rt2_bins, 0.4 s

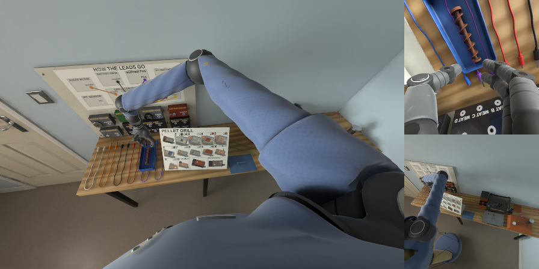R 751 215 54, -2 0 -100, 56 83 -1, 41, tips 0 -32 176, 15 31 178, -15 31 178. Base. Head -14 52. Camera 132 -19 850, 60 -15 -79, -25 -97 0

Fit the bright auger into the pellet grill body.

0 145 106 123 126 127 42 186 128 128 128 128 128 128 128 128 128 128 128 128 128 128
